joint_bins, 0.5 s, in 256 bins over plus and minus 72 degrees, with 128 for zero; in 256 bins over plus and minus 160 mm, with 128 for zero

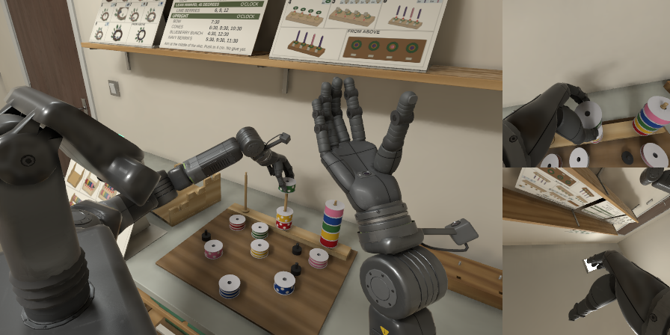R joints 53 13 -12 125 -95 21 -13, 368 -96 620, -7 7 99, 33 94 -5, 96, tips 15 -12 123, 21 106 124, 4 106 125, -13 107 122, -28 104 102. L joints 71 45 -44 77 50 -74 62, 658 341 210, 24 -37 -90, -83 -55 1, 53, tips 15 -12 125, 23 -80 125, 6 -81 125, -10 -43 56, -22 -42 51. Torso joints 302. Base. Camera 39 -307 692, 53 73 -43, 82 -58 2

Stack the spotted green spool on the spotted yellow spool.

128 128 128 128 128 128 128 255 128 128 128 128 128 128 128 128 128 128 128 128 128 128 128 128 128 128 128 128 129 128 102 128 128 128 128 128 128 128 128 128 128 128 128 128 128 128 128 128 128 128
